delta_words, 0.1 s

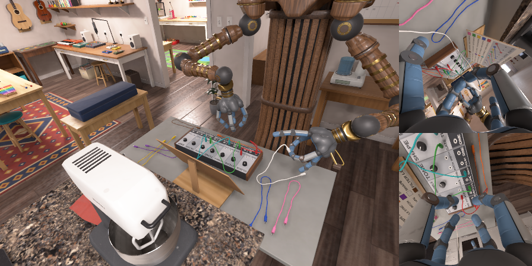R 129 642 927, 17 99 -2, 97 -17 -15, 52, tips 0 -36 179, 36 0 179, 0 36 179, -36 0 179. L 340 639 676, -79 58 21, -25 0 -97, 4, tips 0 11 163, 115 0 177, 1 -12 164, -116 0 177. Base. Camera 879, -5 59 80, 100 9 0

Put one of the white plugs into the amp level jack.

R right 16 up 30 near 47 tipaway 1 cw 10 tipright 6 open 1t500500500i501500500m500500500r500500500 L left 20 down 31 ccw 3 close 3t500476475i500500500m499536461r500500500 B500500500
